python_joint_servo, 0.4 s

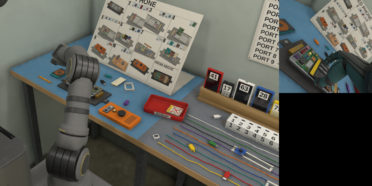R joints -21 34 37 87 -64 58 85, 469 335 44, 2 -4 -100, 100 -6 2, 54, tips 13 6 105, 17 73 105, 3 73 105. Torso joints 405. Base. Camera -364 -495 804, 69 45 -56, 58 -81 7
arm.servo_j([-0.364, 0.589, 0.647, 1.526, -1.120, 1.013, 1.490])
arm.gripper.move(0.054)
arm.move_thumb(0.013, 0.006, 0.105)
arm.move_index(0.017, 0.073, 0.105)
arm.move_middle(0.003, 0.073, 0.105)
torso.move(0.405)
base.move(0.000, 0.000, 0.000)

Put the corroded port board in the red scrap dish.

arm.servo_j([-0.358, 0.571, 0.658, 1.509, -1.096, 1.033, 1.459])
arm.move_thumb(0.013, 0.005, 0.105)
arm.move_middle(0.003, 0.072, 0.106)
